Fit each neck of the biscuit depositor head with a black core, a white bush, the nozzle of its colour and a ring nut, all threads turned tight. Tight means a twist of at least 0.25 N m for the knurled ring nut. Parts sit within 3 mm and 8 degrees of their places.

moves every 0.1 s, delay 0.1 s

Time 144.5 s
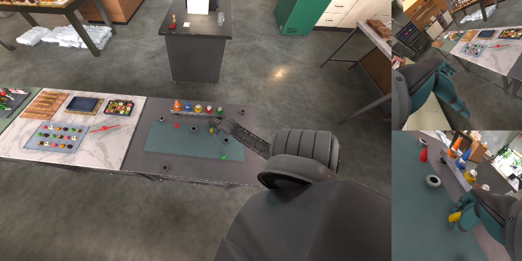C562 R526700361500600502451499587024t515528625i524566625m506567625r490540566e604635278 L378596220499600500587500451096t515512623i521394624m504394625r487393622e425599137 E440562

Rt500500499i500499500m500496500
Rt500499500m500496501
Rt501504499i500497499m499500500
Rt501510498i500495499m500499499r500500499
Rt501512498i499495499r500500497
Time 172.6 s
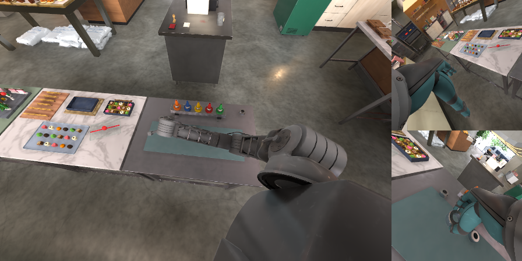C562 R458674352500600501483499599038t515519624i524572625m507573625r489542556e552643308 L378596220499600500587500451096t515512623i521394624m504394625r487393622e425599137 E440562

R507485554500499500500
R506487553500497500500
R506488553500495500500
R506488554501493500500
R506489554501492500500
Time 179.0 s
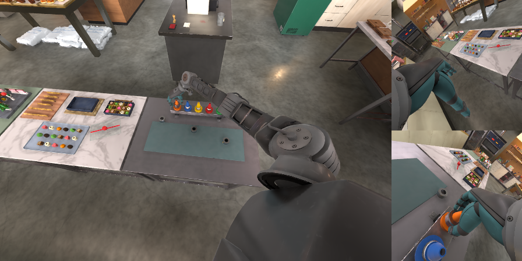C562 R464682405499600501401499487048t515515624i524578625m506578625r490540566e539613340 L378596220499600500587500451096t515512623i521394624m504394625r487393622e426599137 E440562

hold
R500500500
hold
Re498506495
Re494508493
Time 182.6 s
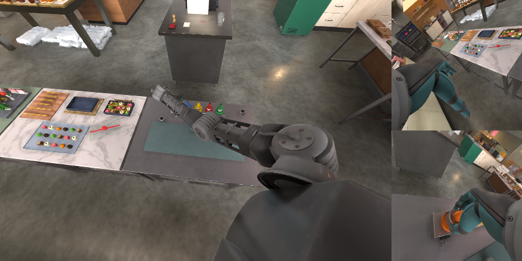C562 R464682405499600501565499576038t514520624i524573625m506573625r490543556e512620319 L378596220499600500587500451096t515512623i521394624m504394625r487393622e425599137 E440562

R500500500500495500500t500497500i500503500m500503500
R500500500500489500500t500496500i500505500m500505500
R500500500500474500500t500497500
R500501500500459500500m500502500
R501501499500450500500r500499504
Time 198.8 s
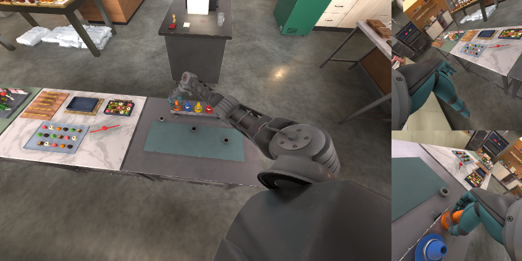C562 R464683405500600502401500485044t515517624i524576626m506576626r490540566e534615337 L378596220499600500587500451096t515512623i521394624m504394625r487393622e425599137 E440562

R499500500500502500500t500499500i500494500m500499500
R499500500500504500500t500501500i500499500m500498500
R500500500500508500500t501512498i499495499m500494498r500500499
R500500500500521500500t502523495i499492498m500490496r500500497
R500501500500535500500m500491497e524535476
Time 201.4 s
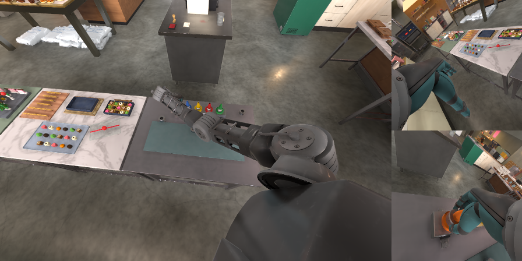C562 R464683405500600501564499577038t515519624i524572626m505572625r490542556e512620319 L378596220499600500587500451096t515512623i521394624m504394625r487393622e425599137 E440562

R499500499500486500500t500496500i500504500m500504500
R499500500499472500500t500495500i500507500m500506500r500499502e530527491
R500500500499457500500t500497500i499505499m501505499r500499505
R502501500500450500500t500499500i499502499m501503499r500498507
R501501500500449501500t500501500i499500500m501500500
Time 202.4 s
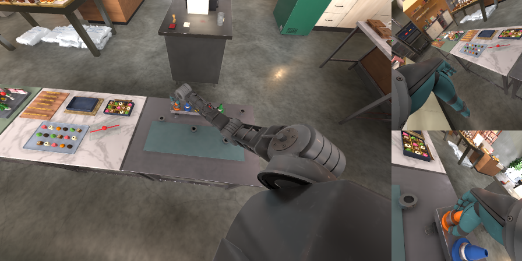C562 R464683404501600502431499572049t515515624i524578625m506579626r490540565e544634321 L378596220499600500587500451096t515512623i521394624m504394625r487393622e425599137 E440562

R500500501499455501500
R500500501499457501500
R500499501499461501500
R501499502500465500500
R500500500500473500500
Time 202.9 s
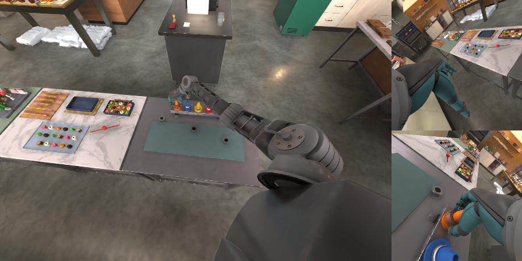C562 R464683405500600502400500503049t515515624i524578625m506579626r490540566e541623334 L378596220499600500587500451096t515512623i521394624m504394625r487393622e425599137 E440562

R500499500500487500500
hold
hold
hold
Rt500505500i500495500m500494500
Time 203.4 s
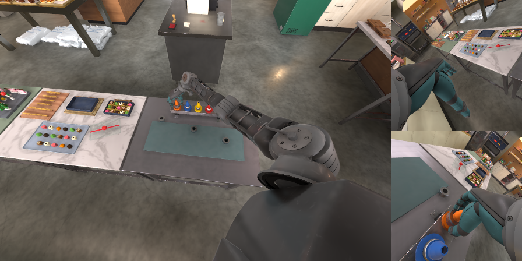C562 R464683405500600502401500485049t515515624i524578625m506579626r490540566e534615338 L378596220499600500587500451096t515512623i521394624m504394625r487393622e425599137 E440562

hold
R500500499500501500500m500494500
R499500499500502500500t500499500i500496500m500494500
R499500500500504500500i500496500m500499499
R500501500500508500500t501501500i500501500m500498499
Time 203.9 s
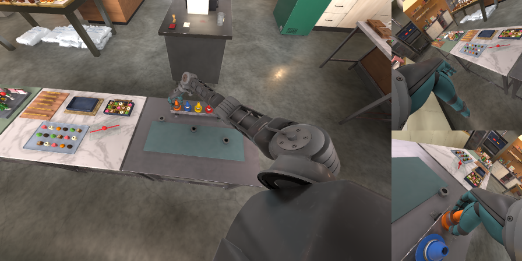C562 R464683405500600502401500488042t514516624i524573625m506572626r490540566e535616337 L378596220499600500587500451096t515512623i521394624m504394625r487393622e425599137 E440562

R500501500500521500500t502514498i499498499m500495498r500500499
R500501500500534500500t503524495i499493498m499490497r500500497e523532477
R500500499500541500500t503530493i499487498m499487496
R500500500500545501500t503527493r500500497
R500500500500546501500t503527493i499487497m500485495r500500497e503522474
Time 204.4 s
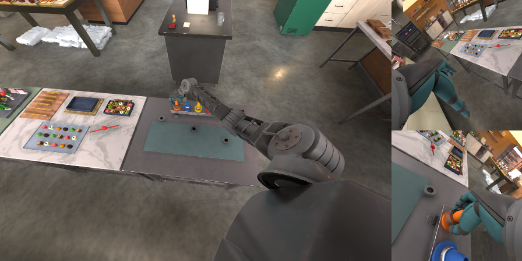C562 R464683405500600501408500539038t514519624i524572625m506572625r490540563e544628329 L378596220499600500587500451096t515512623i521394624m504394625r487393622e425599137 E440562

R500500500500548500500
R499500500500550500500r500500497
R499500500501551500500t504527493r500501497
R500500499501552499500
R500500499500552499500
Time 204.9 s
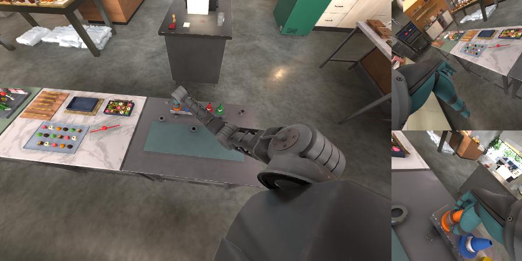C562 R464684405499600501475498597038t513519624i525571625m507572625r490541559e538636316 L378596220499600500587500451096t515512623i521394624m504394625r487393622e425599137 E440562

R499500499500551499500r500501498e459480505
R499500499500547499500
R500500500500543499500
R499500499500532499500
R499499499500515499500
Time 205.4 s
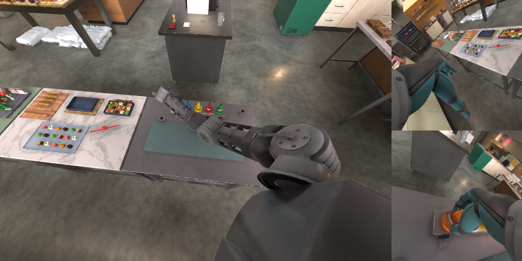C562 R464684405499600501557499582038t513519624i524571625m507572625r490542556e516625318 L378596220499600500587500451096t515512623i521394624m504394625r487393622e425599137 E440562

hold
Rt505524494i498489497m499487496r500501499
Rt504520496i498491498m499488497
Rt502510498i499495499m500494498
Rt499500500i500499500m501500500r500499501
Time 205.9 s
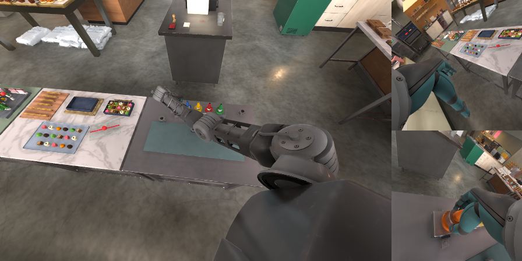C562 R464684405500600501563499578038t515519624i524572625m506573626r490543555e512620319 L378596220499600500587500451096t515512623i521394624m504394625r487393622e425599137 E440562

R499500500500497500500t499498500i501502500m500502500
R499500500500491500500t499496500i500503500m500504500
R500500499500479500500t500496500i500504500m500504500
R501501500500464500500e538533490
R501501500499453500500r500500501
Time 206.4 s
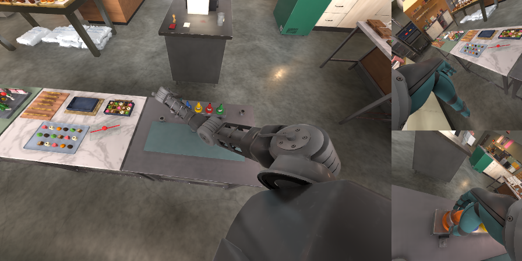C562 R464683405500600501544499590047t514515624i524576625m507577626r490542556e517625317 L378596220499600500587500451096t515512623i521394624m504394625r487393622e426599137 E440562

R501500500499449500500t501500500i500501500r500499504
R500499500500449501500t501501500r500499505
R500500500500449501500r500498506
R501500501500450501500i499501500r500499505
R500500502500452501500t500501500r500500504
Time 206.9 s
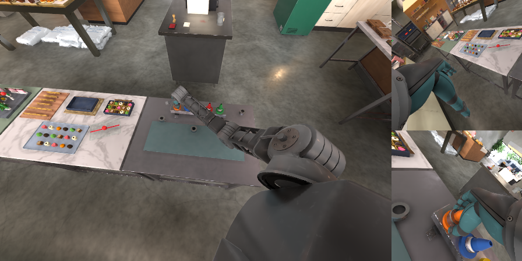C562 R464683404500600501453499588048t515515624i524578625m507578626r490540562e539636318 L378596220500600500587500451096t515512623i521394624m504394625r487393622e425599137 E440562

R500500501499453500500
R501500501499454500500
R500499501499456501500r500500501
R500500501499460501500
R500500501499463500500
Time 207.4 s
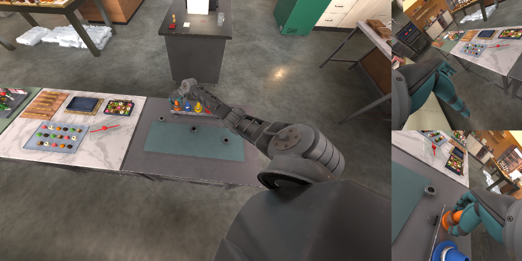C562 R464683404500600502403500523048t515515624i523578625m507578626r490540566e545627330 L378596220499600500587500451096t515512623i521394624m504394625r487393622e425599137 E440562

R501500501500467500500
R500499500500480501500
hold
R501501499
hold
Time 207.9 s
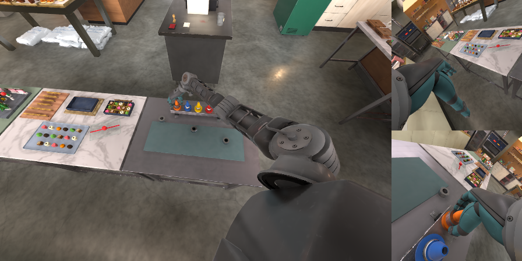C562 R464683405499600501401499486048t515515624i523578625m507578626r490540566e534615337 L378596220499600500587500451096t515512623i521394624m504394625r487393622e425599137 E440562

Rt500505500i500495500m499494499
hold
R499500500t500505500
R499500500500501500500t500499500i500495500m501500500
R499500500500502500500t500506499i500498499m500498499
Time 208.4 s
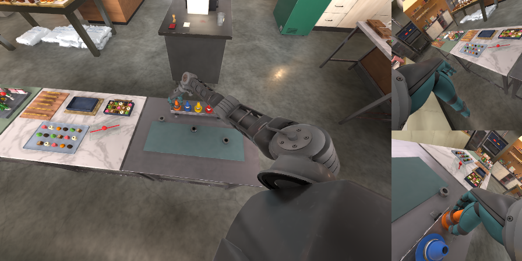C562 R464683405499600501401500486042t515517624i523574625m506573625r490540566e534615338 L378596220499600500587500451096t515512623i521394624m504394625r487393622e425599137 E440562

R500500500500504500500t501518497i499494499m500493498r500500497
R500500500500509500500t502528493i499490498m499488497
R499500500500523500500t503528493i499489498m500488497r500500497
R499500500500535500500t504528492i499487497m500487496r500500497
R500500500500541500500r500500497
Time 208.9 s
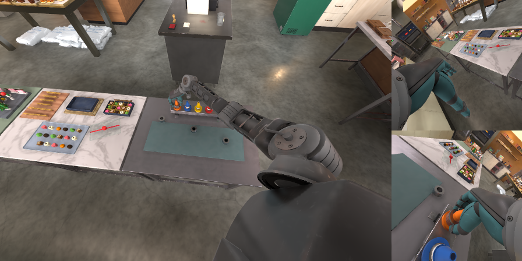C562 R464684405500600501401500511038t514519624i524572625m506572625r490540563e540621335 L378596220500600500587500451096t515512623i521394624m504394625r487393622e425599137 E440562

R499500500500543500500
R499500499501544500500r500500497e505521478
R499500499501546500500
R499500500500547500500
R499500500500549500500i498487497r500501498
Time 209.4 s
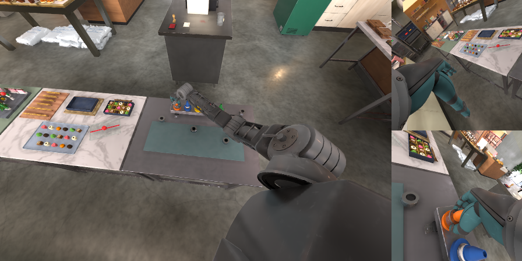C562 R464683405500600501440499580038t514520624i524573625m507572625r490541559e546633324 L378596220499600500587500451096t515512623i521394624m504394625r487393622e425599137 E440562

R499500500501551500500
R499500500501552499500
R499500500500552499500r500501499
R500500500500548499500
R500500500500544499500
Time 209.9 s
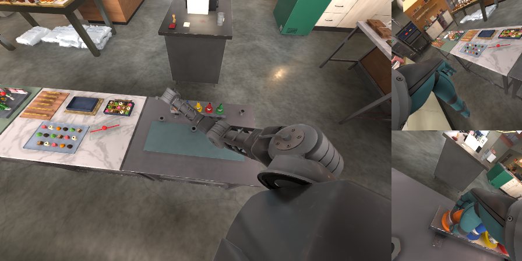C562 R464684405499600501529499596038t514520624i524572625m506572625r490542557e527632316 L378596220499600500587500451096t515512623i521394624m504394625r488393622e425599137 E440562

R500499500500533499500
R499499499500516499500
Rt506528493r500501499
hold
hold
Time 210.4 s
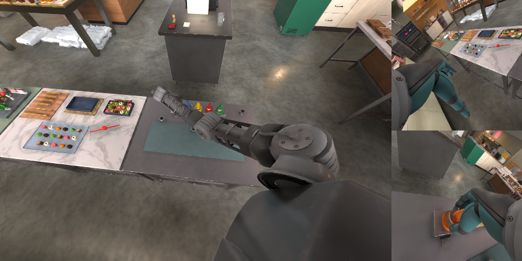C562 R464684405499600502562499578038t515520624i524573625m506572625r490543556e513621320 L378596220499600500587500451096t515512623i521394624m504394625r487393622e425599137 E440562

hold
Rt503521495i499489498m499490497
R499499500500499500500t501507499i499496499m500496499
R499499500500494500500t500499500i500501500m500501500
R499500500500486500500t500497500i500503500m501503500
R499500500500471500500t500495500i500505500m500505500
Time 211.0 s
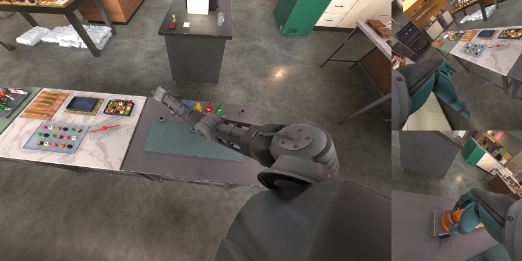C562 R464684405500600501559499580040t515519624i524574625m506573625r490543555e514622319 L378596220499600500587500451096t515512623i521394624m504394625r487393622e425599137 E440562

R500500500500457500500
R501501499500450500500i500501500e549527496
R501501500500448500500r500498504
R500500501500448500500i500499500r500497506
R500500501499449501500t500501500r500498508
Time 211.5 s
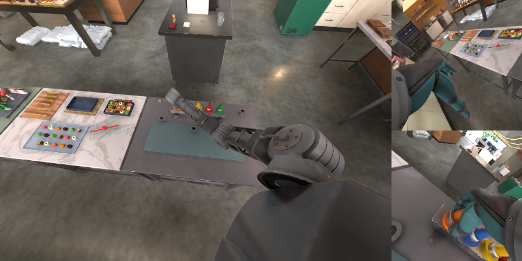C562 R464684404500600501487499599049t515514624i524578625m506578625r490543556e535635317 L378596220500600500587500451096t515512623i521394624m504394625r487393622e425599137 E440562

R501500501499450501500
R501499501499452501500r500500504
R501500501499454500500r500500503
R500500501499456500500
R500500501499459501500
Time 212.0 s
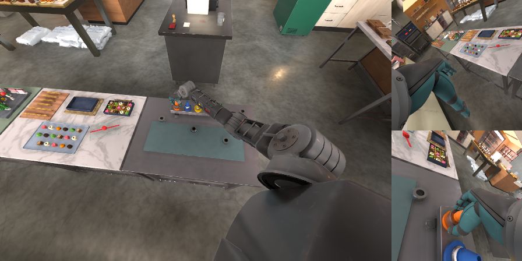C562 R464684404501600502414500550048t515515624i524578625m506578625r490540565e547630328 L378596220500600500587500451096t515512623i521394624m504394625r488393622e425599137 E440562

R501500501499464501500
R501500501500468500500
R500500501500472500500
R500499500500482500500
hold
